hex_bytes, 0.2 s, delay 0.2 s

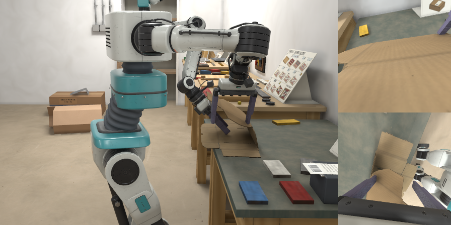R 239 345 1321, -7 96 26, -99 -4 -12, 128. L 250 426 1490, 68 73 -4, -6 0 -100, 80. Base. Camera 1225, 0 23 97, 100 0 0

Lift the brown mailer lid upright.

92D76167B87A8758AE5008347FF7C28037F77F3744800800800
